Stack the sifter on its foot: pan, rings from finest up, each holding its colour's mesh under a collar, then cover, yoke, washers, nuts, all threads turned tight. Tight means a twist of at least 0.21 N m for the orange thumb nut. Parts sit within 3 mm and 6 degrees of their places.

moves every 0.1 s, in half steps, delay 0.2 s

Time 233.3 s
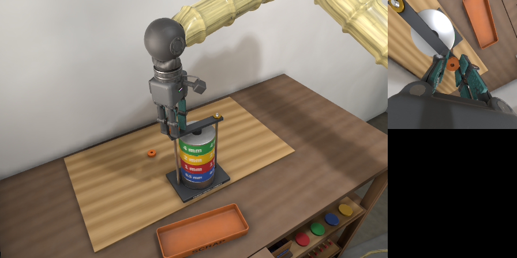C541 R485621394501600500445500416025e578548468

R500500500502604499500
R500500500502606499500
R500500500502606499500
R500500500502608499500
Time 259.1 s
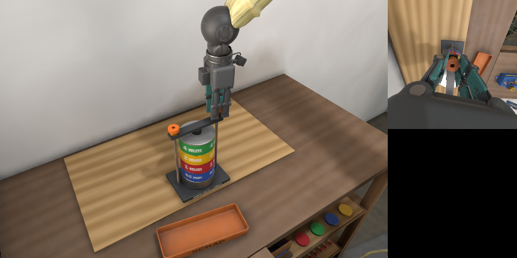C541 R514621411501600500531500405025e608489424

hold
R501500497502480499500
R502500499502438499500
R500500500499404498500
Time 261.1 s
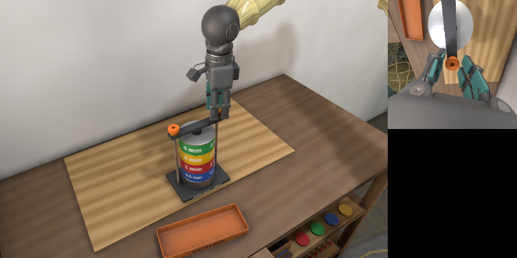C541 R514621411501600500463500593039e611534475

R502500499499396498500
R500500500500394500500
R500500500500394500500
R499500498500394500500
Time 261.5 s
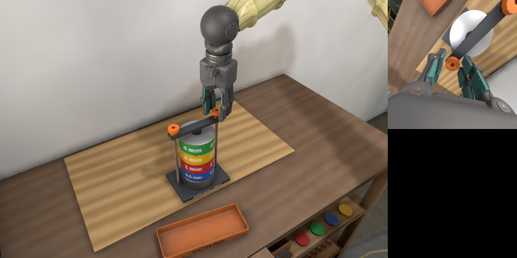C541 R514621411501600500412501548039e610539478

R499500498500394500500
R502500499500396500500
R502500499500396500500
R502500499500394500500
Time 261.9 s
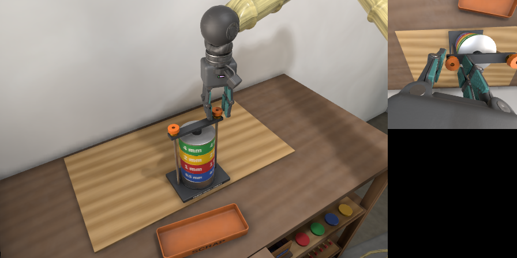C541 R514621411501600501405501470039e609545481

R499500498500394500500
R499500498500394500500
R501500497500394500500
R502500499500394500500
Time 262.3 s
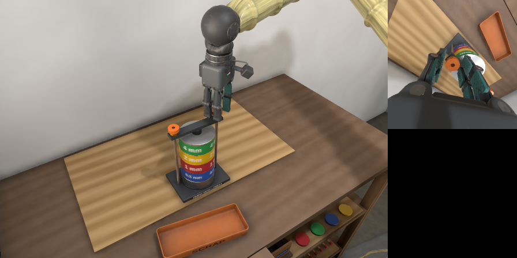C541 R514621411501600501454501411039e609550483

R500498500500416500500
R500500500500458500500
R499500498500488500500
hold
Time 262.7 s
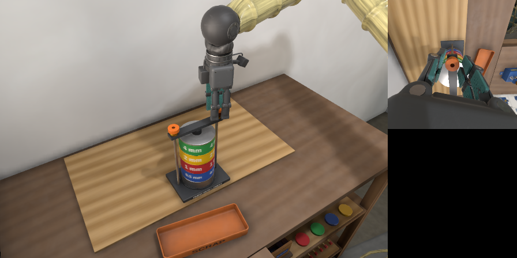C541 R514621411501600500526500404039e608554485

R501498497
hold
hold
hold
hold
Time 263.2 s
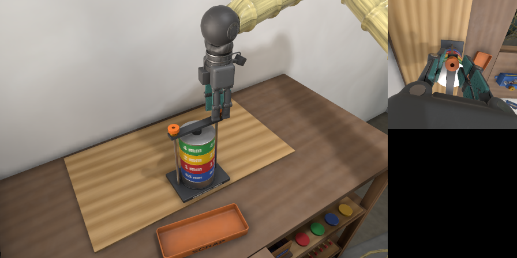C541 R514621411501600500531500405039e608554485

R501498497500500500476
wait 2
R501500497
R501500497500520500500
R501500497500562500500
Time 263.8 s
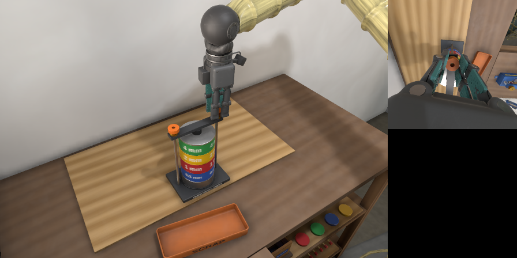C541 R514621411501600500531500405025e608554485

R501500497500594500500
R501500497500604500500
R501500497500606500500
R501500497500606500500e500484493
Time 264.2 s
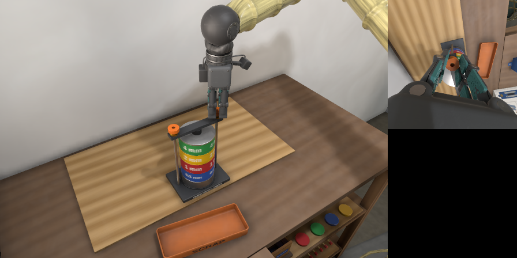C541 R514621411501600500492500400025e608552484

R501500497500606500500
R501500497500604500500
R501500497499604498500
R501500497499606498500
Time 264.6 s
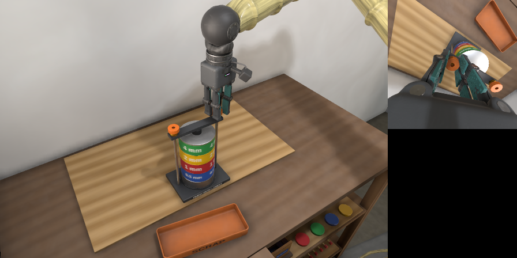C541 R514621411501600500423501437025e609548482

R501500497500606500500
R501500497500606500500
R501498497500606500500
R501498497500606500500
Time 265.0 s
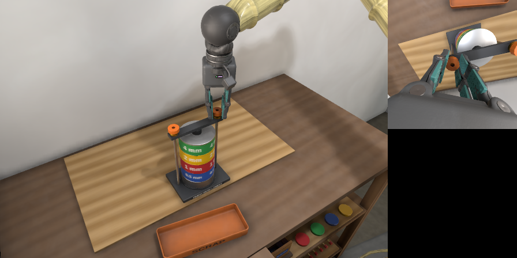C541 R514621411501600501401501510025e610542480

R501498497500606500500
R501498497500606500500
R501498497500604500500
R501498497500606500500
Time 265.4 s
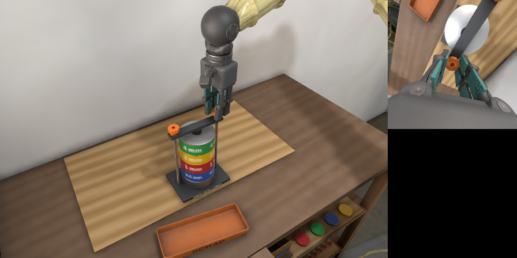C541 R514621411501600501438500578025e611535476

R499498498500606500500
R499498498498606501500
R499498498498606501500e505462472
R499498498500606500500
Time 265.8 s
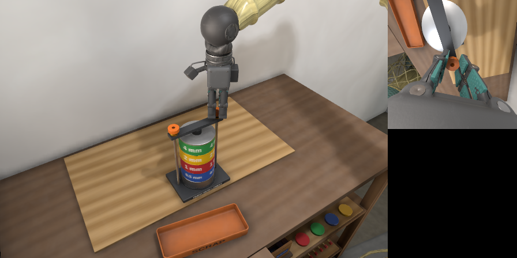C541 R514621411501600501513499599025e611526470

R499498498500604500500
R499498498500604500500
R499498498501606502500
R499498498501606502500
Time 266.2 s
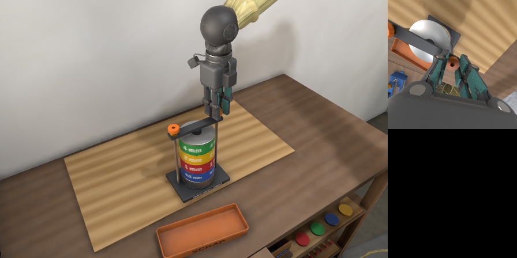C541 R514621411501600500580499561025e611517463

R499498498501606502500
R499498498501606502500
R499496498501606502500
R499496498501604502500
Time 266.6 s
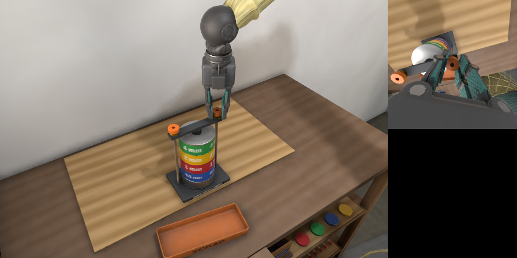C541 R514621411501600500599499485025e611505450

R499496498501594502500
R499496498503572501500
R499496498502556499500
R499496498500550500500e488468428
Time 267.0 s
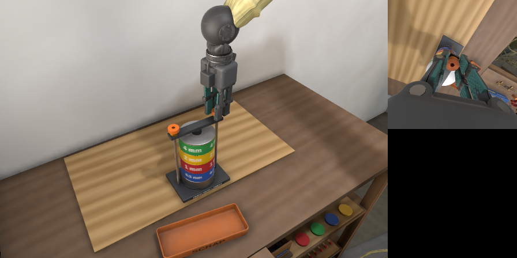C541 R514621411501600500561499421025e609494434

R499496498501544502500e482462406
R499496498503524501500
hold
hold
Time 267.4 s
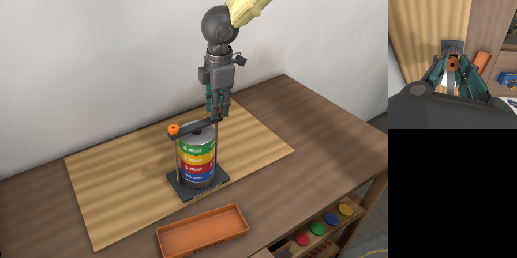C541 R514621411501600500526499403025e607487419

R497496499503500501513
hold
R499498498500498500500
hold
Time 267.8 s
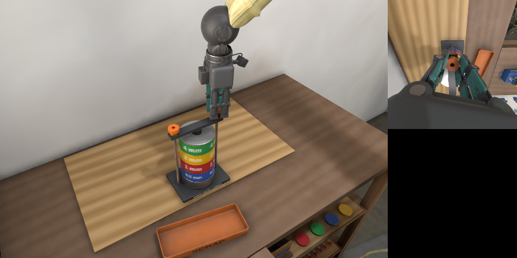C541 R514621411501600500522500403030e606486416

R503500501500484500500
R502500499502444499500
R501500497502406499500
R501502502500392500500
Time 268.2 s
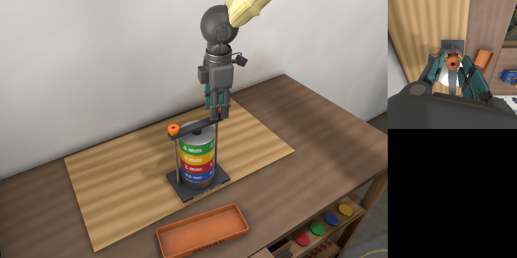C541 R514621411501600500527500404038e607486418

R499500503500390500500
R499500498500390500500
R499500496500390500500
R502500499499390498500
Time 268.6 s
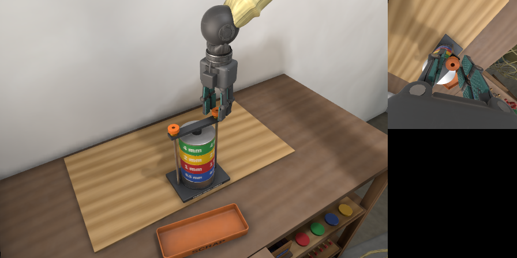C541 R514621411501600501586500449038e610495437

R501500502499390498500
R500502500500390500500
R501500497500390500500
R501500497500388500500
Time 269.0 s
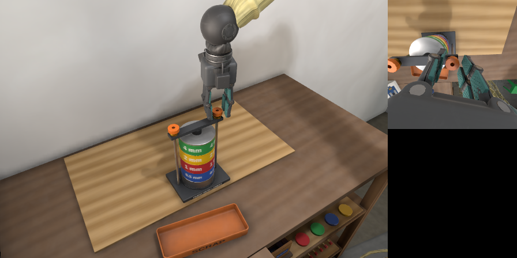C541 R514621411501600500595499530038e612509455

R501500497500388500500
R500500500500390500500
R499500498500390500500
R501500497500392500500
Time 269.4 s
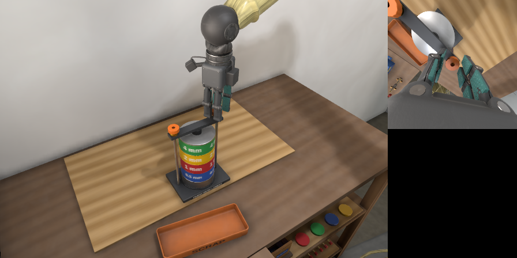C541 R514621411501600501542499591038e612521466

R502500499499394498500
R502500499499394498500
R499500498500394500500
R499500498500396500500
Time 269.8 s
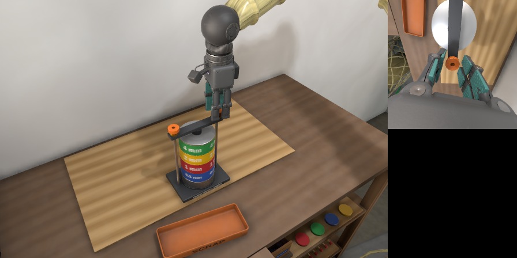C541 R514621411501600500462500593038e611531474

R501500497500396500500
R500500500500394500500
R500500500500394500500
R501500497500394500500
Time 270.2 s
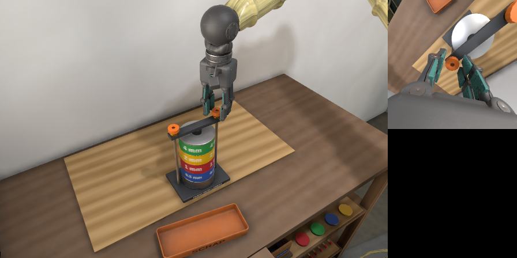C541 R514621411501600500407501538038e610539478

R501500497500394500500
R502500499500394500500
R500500500500396500500
R500500500500396500500
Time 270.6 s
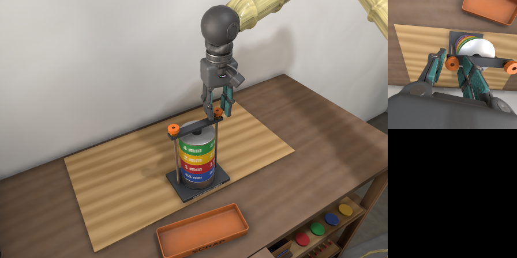C541 R514621411501600500409501460038e609545481

R499500498500394500500
R501500497500394500500
R501500497500394500500
R500500500500414500500
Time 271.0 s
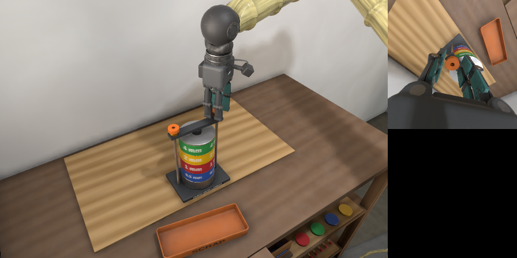C541 R514621411501600500465501406038e609550483

R500500500500456500500
hold
hold
R501498497500500500476
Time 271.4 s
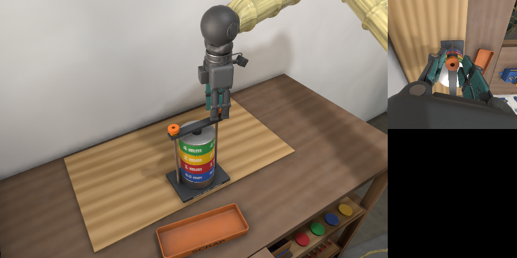C541 R514621411501600500523500403038e608553484

hold
hold
hold
R501500497500506500500
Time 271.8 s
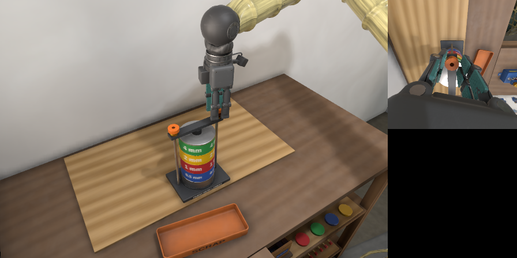C541 R514621411501600500524500403025e608553484

R501500497500540500500
R501500497500580500500
R501500497500598500500
R501500497500602500500
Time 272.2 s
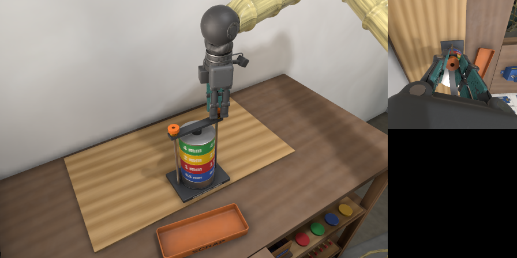C541 R514621411501600500511500401025e608552484

R501500497500602500500
R501500497500602500500
R501500497500604500500
R499500498500604500500
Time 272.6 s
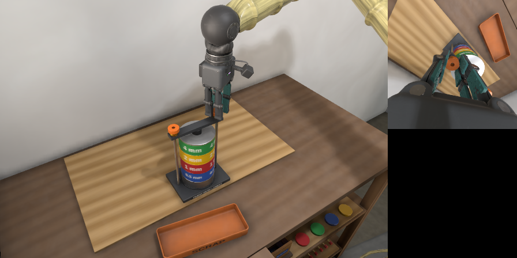C541 R514621411501600500440501420025e609548482

R499500498500602500500
R499500498500602500500
R499500498500604500500
R499500498500606500500e503476486
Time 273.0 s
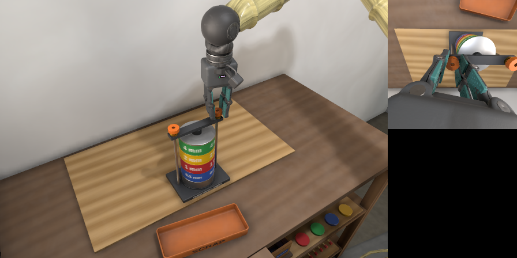C541 R514621411501600500401501485025e610542480

R499498498500608500500
R499498498500608500500
R499498498500608500500
R499498498500608500500
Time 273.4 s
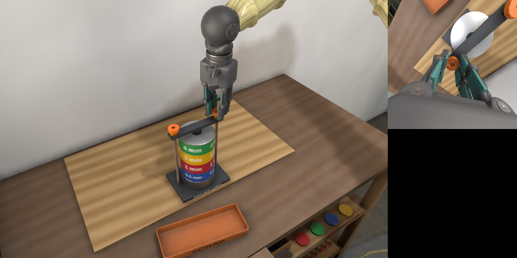C541 R514621411501600501420500560025e611536477

R499498498500608500500
R499498498500608500500
R499498498500608500500
R499498498500608500500
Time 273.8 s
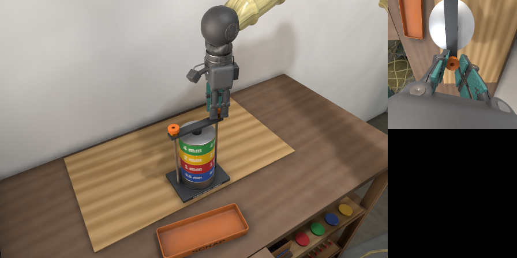C541 R514621411501600501489499599025e611528471

R499498498500608500500
R499498498500608500500
R499498498500608500500
R499498498501608502500
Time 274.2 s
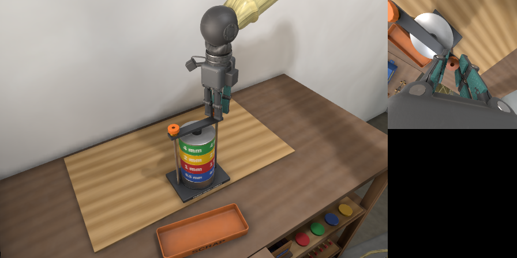C541 R514621411501600501565499576025e612517463

R499498498501608502500
R499498498501608502500
R499498498501608502500
R499498498501608502500
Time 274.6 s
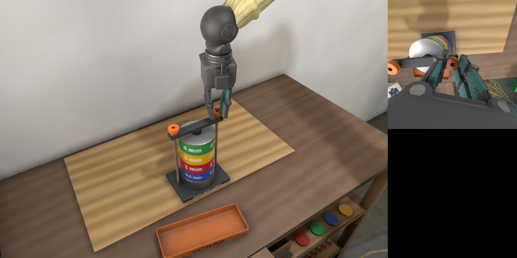C541 R514621411501600500600499505025e611505451

R499496498501608502500
R499496498503606501500
R497496499502586499500
R497496499502544499500
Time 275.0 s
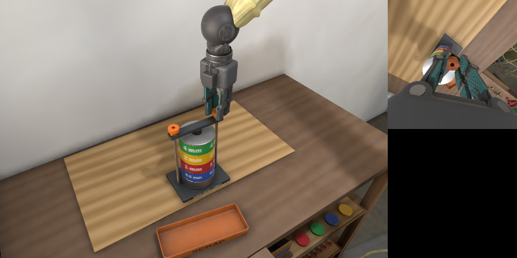C541 R514621411501600500572499431025e610493433

R497496499503512501500
hold
hold
R497496499501498502513
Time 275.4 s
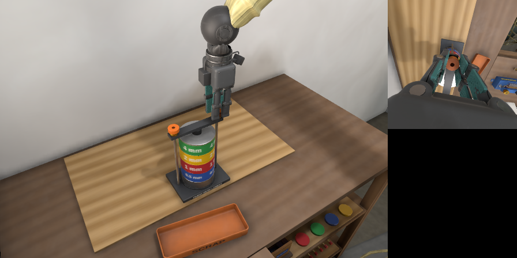C541 R514621411501600500539499408025e607488423

hold
hold
R501500497502500499500
R501500497502480499500
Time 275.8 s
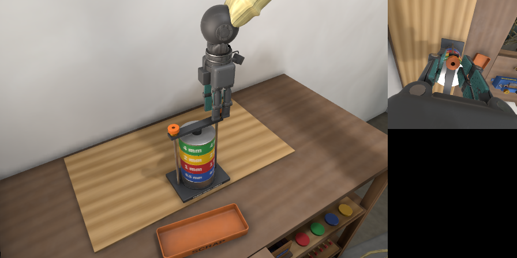C541 R514621411501600500539500408038e608488423

R502500499500438500500
R503500501500408500500
R501502502500398500500
R499500498500396500500
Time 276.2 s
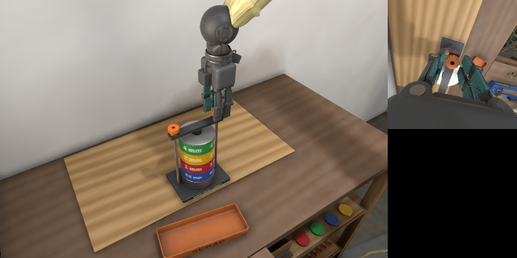C541 R514621410501600501558500418038e609491428

R499500498500396500500
R500500500500396500500
R500500500500396500500
R502502499500398500500
